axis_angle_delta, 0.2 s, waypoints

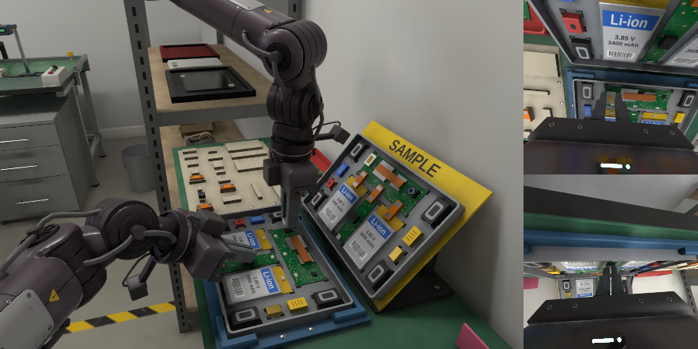R 452 56 23, 77 25 -59, -30 95 1, 2. L 547 116 35, 0 0 -100, 0 -100 0, 15. Base. Camera 358 -368 399, 24 85 -47, 96 -28 0

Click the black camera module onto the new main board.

right position: -0.2 -0.2 -1.3; rotation: -0.56 0.83 0.03 1.9; gripper: 0.6
left position: 0.1 0.1 -0.1; gripper: 0.7
base: 0.0 0.0 0.0
